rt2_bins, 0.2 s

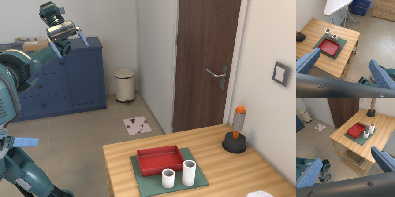R 335 -267 457, 35 75 -56, 93 -36 10, 110. L 306 234 533, 59 -47 -66, -75 -62 -23, 110. Base. Camera 731 -780 859, -10 88 -46, 99 11 0

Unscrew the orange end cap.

0 128 128 128 128 128 128 0 128 128 128 128 128 128 0 125 157 116
